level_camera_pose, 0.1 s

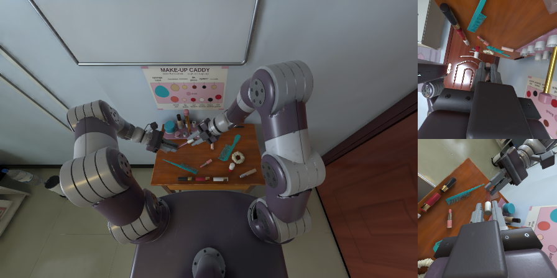R -72 579 366, -74 68 -2, -58 -61 55, 22. L -166 651 368, 84 54 -6, 4 5 100, 14. Base. Head 0 57. Camera 1547, 0 84 54, 100 0 0
R482645341426568498442439555022 L458663342584554494504505600014 B500500500 E500500

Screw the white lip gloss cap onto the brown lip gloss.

R485642342427568498441438553022 L458663342584554494504505600000 E501500
